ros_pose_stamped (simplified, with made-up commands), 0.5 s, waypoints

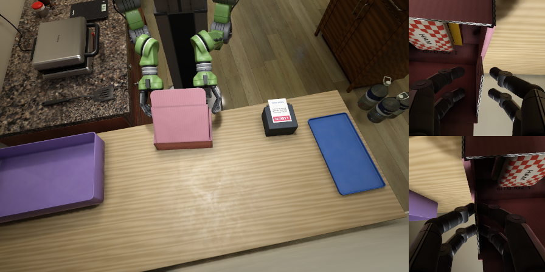R 536 -105 136, 80 -1 -60, 2 100 2, 0, tips 19 -7 145, 18 5 146, -18 7 146, -18 -5 146. L 535 107 136, 80 1 -60, -3 100 -3, 35, tips 19 26 147, 18 -26 147, -18 -26 146, -18 26 147. Base. Camera 1013 109 897, -43 -2 -90, 4 100 -4
right_pose: {position: {x: 0.5361, y: -0.1049, z: 0.1362}, orientation: {x: 0.016, y: 0.895, z: 0.005, w: 0.445}}
right_gripper: {position: 0.0000}
right_thumb: {thumb_x: 0.0188, thumb_y: -0.0067, thumb_z: 0.1454}
right_index: {index_x: 0.0184, index_y: 0.0050, index_z: 0.1456}
right_middle: {middle_x: -0.0184, middle_y: 0.0067, middle_z: 0.1462}
right_ring: {ring_x: -0.0184, ring_y: -0.0051, ring_z: 0.1456}
left_pose: {position: {x: 0.5347, y: 0.1070, z: 0.1358}, orientation: {x: -0.021, y: 0.895, z: -0.005, w: 0.445}}
left_gripper: {position: 0.0353}
left_thumb: {thumb_x: 0.0186, thumb_y: 0.0257, thumb_z: 0.1469}
left_index: {index_x: 0.0184, index_y: -0.0255, index_z: 0.1466}
left_middle: {middle_x: -0.0184, middle_y: -0.0256, middle_z: 0.1464}
left_ring: {ring_x: -0.0184, ring_y: 0.0263, ring_z: 0.1466}
base: {forward: 0.0000, left: 0.0000, turn_left: 0.000}

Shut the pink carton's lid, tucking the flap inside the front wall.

right_pose: {position: {x: 0.5371, y: -0.1045, z: 0.1352}, orientation: {x: 0.017, y: 0.895, z: 0.005, w: 0.446}}
right_thumb: {thumb_x: 0.0187, thumb_y: 0.0244, thumb_z: 0.1230}
right_index: {index_x: 0.0184, index_y: -0.0371, index_z: 0.1117}
right_middle: {middle_x: -0.0184, middle_y: -0.0383, middle_z: 0.1083}
right_ring: {ring_x: -0.0184, ring_y: 0.0360, ring_z: 0.1114}
left_pose: {position: {x: 0.4686, y: 0.1069, z: 0.2108}, orientation: {x: 0.109, y: 0.891, z: 0.048, w: 0.438}}
left_gripper: {position: 0.0359}
left_thumb: {thumb_x: 0.0186, thumb_y: 0.0262, thumb_z: 0.1464}
left_index: {index_x: 0.0184, index_y: -0.0258, index_z: 0.1466}
left_middle: {middle_x: -0.0184, middle_y: -0.0257, middle_z: 0.1461}
left_ring: {ring_x: -0.0184, ring_y: 0.0262, ring_z: 0.1460}
